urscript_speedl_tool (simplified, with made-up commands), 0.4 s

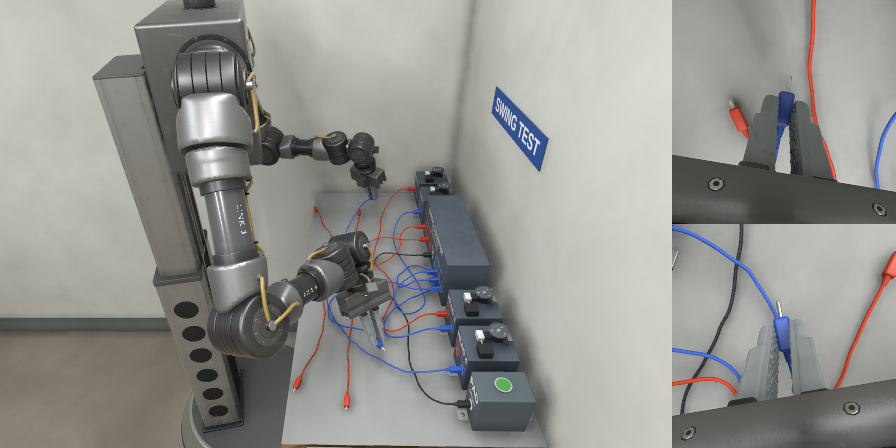R 67 733 637, 27 87 -42, -84 -1 -54, 11. L 104 731 1263, 21 95 25, 77 0 -64, 11. Base. Camera 1590, -2 56 83, 100 3 0

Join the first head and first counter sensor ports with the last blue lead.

right: speedl(in_tool([-0.077, -0.154, -0.055, 0.35, 0.00, -0.61]), a=5)
right: rq_move(255)
left: speedl(in_tool([0.060, 0.019, 0.012, -0.20, -0.02, 0.61]), a=5)
left: rq_move(255)
set_base([0.000, 0.000, 0.000])
